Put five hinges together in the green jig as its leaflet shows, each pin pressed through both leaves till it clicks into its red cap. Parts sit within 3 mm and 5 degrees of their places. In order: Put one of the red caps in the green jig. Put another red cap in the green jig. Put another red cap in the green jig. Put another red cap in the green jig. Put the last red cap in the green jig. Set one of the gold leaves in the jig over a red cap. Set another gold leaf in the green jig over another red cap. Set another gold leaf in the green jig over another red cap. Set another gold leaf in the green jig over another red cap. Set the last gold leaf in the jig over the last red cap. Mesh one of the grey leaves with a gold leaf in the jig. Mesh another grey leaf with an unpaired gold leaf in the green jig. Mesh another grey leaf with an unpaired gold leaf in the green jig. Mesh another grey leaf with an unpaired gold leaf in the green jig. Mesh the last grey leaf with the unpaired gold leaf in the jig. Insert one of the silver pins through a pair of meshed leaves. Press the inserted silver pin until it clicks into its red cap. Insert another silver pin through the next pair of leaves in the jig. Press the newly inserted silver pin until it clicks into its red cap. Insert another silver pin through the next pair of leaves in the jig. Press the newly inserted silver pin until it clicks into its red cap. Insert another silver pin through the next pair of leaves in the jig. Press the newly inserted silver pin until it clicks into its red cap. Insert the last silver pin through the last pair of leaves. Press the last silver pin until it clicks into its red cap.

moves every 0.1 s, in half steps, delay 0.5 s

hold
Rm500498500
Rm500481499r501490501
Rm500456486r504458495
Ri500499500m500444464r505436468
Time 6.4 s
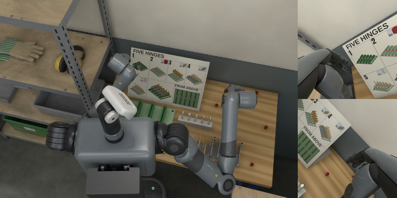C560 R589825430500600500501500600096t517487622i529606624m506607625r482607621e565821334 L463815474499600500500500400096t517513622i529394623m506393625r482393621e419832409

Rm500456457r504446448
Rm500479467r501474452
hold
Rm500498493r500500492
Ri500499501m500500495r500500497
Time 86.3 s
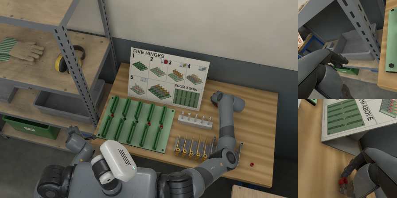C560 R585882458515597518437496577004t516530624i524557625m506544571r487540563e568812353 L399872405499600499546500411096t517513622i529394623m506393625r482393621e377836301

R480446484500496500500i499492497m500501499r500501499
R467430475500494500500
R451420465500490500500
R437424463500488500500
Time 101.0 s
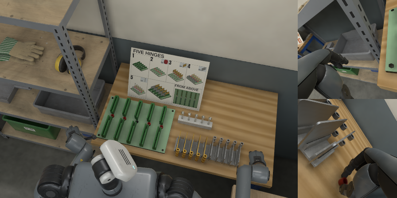C560 R620878371523597502510495599005t516530623i524557625m506544567r487540559e567810270 L399872405499600499546500411096t517513622i529394623m506393625r482393621e377836301

R428462567499478502500
R417472561499476502500
R410486551500476500500
R406496544500476500500
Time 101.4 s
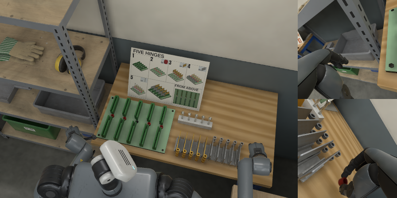C560 R615861376524597504504495600005t516530623i524557625m506544566r487541558e570803269 L399872405499600499546500411096t517513622i529394623m506393625r482393621e377836301

R403498540500476500500
R401500542500478500500
R403500542502478501500
R401500542502476501500
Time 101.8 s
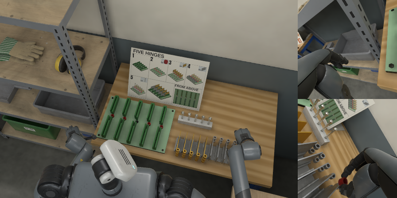C560 R599853391522597508486495599005t516530623i524557625m506544566r487541558e576800276 L399872405499600499546500411096t517513622i529394623m506393625r482393621e377836301

R401500542499476502500
R403500542499478502500
R403500542502478501500
R403500540502478501500
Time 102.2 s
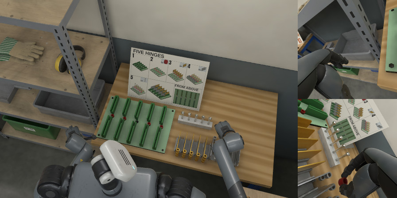C560 R577853400521597511469496595005t516530623i524557625m506544566r487541558e579802283 L399872405499600499546500411096t517513622i529394623m506393625r482393621e377836301

R401498542499476502500
R403498542499476502500
R403500542502478501500
R403502542502478501500e473538577
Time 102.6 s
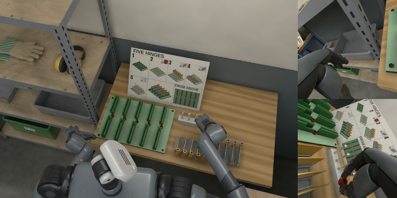C560 R555853410519597515453496588005t516530623i524557625m506544566r487541558e582805295 L399872405499600499546500411096t517513622i529394623m506393625r482393621e377836301

R402502540499476502500e468536578
R402506538499476502500
R402514533502476501500
R400522528502476501500
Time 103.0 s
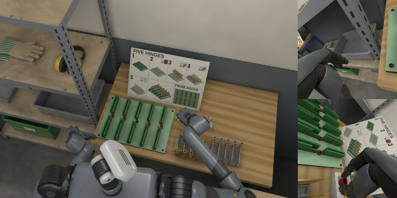C560 R536853418516597517440496580005t516530623i524557625m506544566r487541558e581811311 L399872405499600499546500411096t517513622i529394623m506393625r482393621e377836301

R403532519501476503500
R405540513499476502500
R414548506500478500500
R425548501502480501500
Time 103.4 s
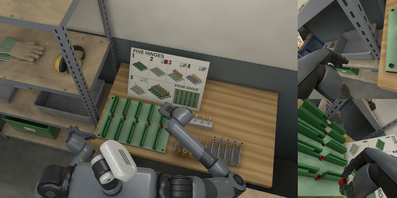C560 R511854428512597520425496566005t516530623i524557625m506544565r487541558e575818328 L399872405499600499546500411096t517513622i529394623m506393625r482393621e377836301

R448536497502486501500
R469524497501490503500
R486510497
R498502499500500500500
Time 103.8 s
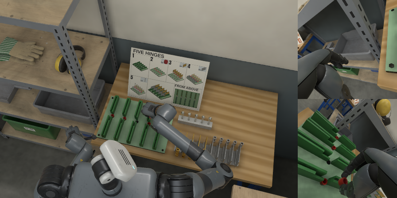C560 R489862432508597522414496551005t516530623i524557625m506544565r487541558e565823341 L399872405499600499546500411096t517513622i529394623m506393625r482393621e377836301

R500500500
hold
hold
R495506502499500502500
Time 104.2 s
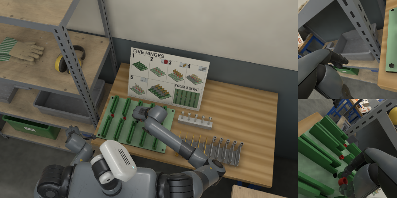C560 R479869432505597523410495542005t516530623i524557625m506544565r487541558e558826346 L399872405499600499546500411096t517513622i529394623m506393625r482393621e377836301

R489514507
R484520509497500501500
R481522510
R482522508
R485520505t503507499r500501500
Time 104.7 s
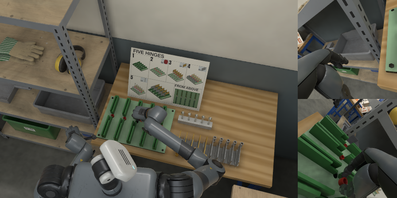C560 R479869432506597523410495543005t516530623i524557625m506544565r487541558e558827346 L399872405499600499546500411096t517513622i529394623m506393625r482393621e377836301

R488516504
R490514503
R493510502
R495506502
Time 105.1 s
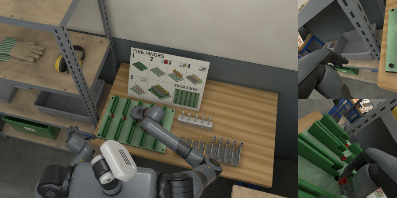C560 R476873434505598521410495543005t516530623i524557625m506544565r487541558e555828348 L399872405499600499546500411096t517513622i529394623m506393625r482393621e377836301

R495504502
R496504500
R498504499
R500504500
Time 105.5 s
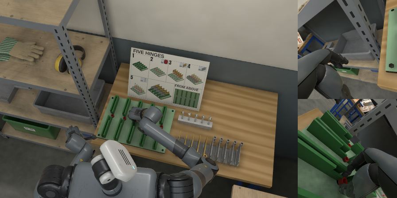C560 R473877435505598521410495543005t517530623i524557625m506544565r487542558e552829349 L399872405499600499546500411096t517513622i529394623m506393625r482393621e377836301

R500504500
hold
hold
R500504500t501503499i500497499
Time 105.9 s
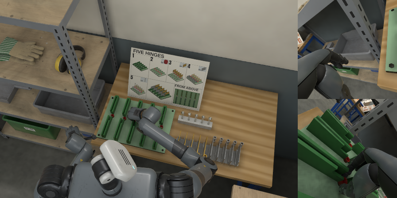C560 R472878435505598522410495543005t517530624i524558625m506544565r487542558e550829349 L399872405499600499546500411096t517513622i529394623m506393625r482393621e377836301

Rt500501500i500501500
Rt500499500
Rt500499500i500502500
Rt500498500i500503500
Rt500497500i500504500
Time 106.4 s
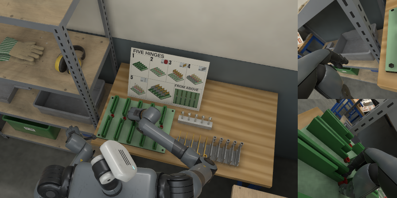C560 R471879435504597522410494543005t517529624i524557625m506544565r487542558e550829349 L399872405499600499546500411096t517513622i529394623m506393625r482393621e377836301

Rt500491500i501513500m500500504r500499503
Rt501490500i502515500m500500506r500499505
Rt501490500i501514500m500500506r500499506
Rt501493500i500506500m500500505r500499505
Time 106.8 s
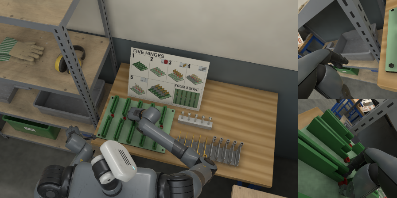C560 R471879435504597522410494543007t517528624i524558625m506544565r487542558e550829349 L399872405499600499546500411096t517513622i529394623m506393625r482393621e377836301

R502502501t501495500i500498500m500500504r500499504
R502500501
Ri500496500r500500501
Rt501499500
